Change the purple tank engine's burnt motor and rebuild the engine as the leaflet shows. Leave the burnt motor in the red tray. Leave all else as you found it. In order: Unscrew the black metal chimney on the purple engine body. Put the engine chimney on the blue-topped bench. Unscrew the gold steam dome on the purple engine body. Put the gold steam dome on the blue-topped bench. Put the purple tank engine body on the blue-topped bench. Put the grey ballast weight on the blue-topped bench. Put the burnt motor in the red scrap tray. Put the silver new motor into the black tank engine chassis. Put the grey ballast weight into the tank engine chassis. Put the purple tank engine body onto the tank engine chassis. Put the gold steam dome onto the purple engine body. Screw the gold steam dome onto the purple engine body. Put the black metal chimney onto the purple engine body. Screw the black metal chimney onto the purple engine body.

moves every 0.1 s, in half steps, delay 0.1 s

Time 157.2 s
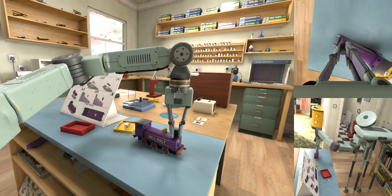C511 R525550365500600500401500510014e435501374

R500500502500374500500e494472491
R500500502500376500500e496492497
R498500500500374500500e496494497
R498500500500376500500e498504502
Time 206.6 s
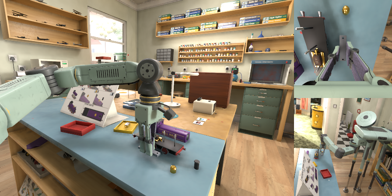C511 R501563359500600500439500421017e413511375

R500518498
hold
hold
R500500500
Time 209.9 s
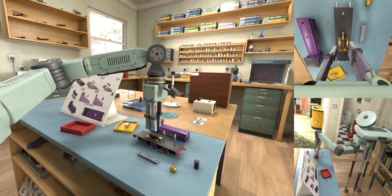C511 R507550379500600500438500421031e418506375

R500536500
R500526500
R500516500
R500506500
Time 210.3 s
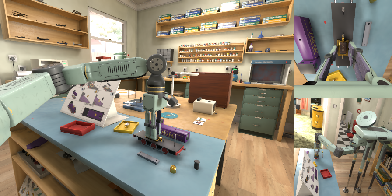C511 R507557379500600500438500421031e417509375

hold
hold
R500500500500500500468
hold
hold
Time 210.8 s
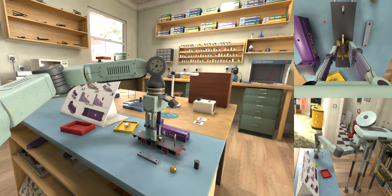C511 R507558379500600500438500421031e417510376

hold
hold
hold
hold
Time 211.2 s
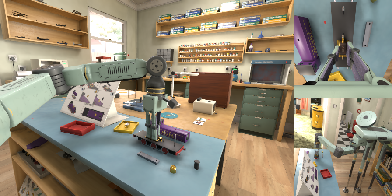C511 R507558379500600500438500421019e417510376

hold
hold
hold
R500490500
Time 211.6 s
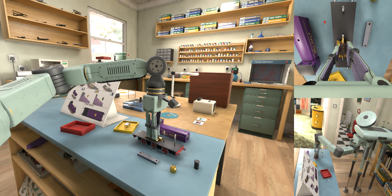C511 R507558379500600500438500421019e417510376

R500476500
R500456500
R498444500
R491450502500496502500
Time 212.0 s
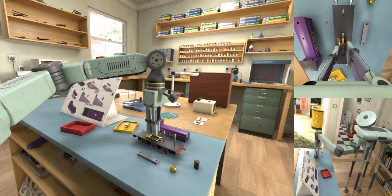C511 R507552379500600500438500421019e418508375

R480464506500488502500
R458484516500474500500
R439494523500464500500
R421502527500454500500
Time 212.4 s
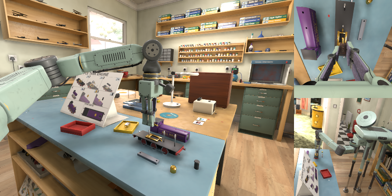C511 R499545382500600500452500412019e411503373

R415506530500448500500
R410510531500446500500
R412510532498446500500
R410510531500446502500
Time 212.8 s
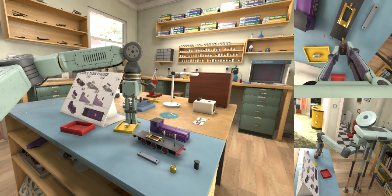C511 R481547388501600500488500401019e394503367

R410510531500446502500
R410512531500446502500
R410512531500446500500
R412512532500446500500
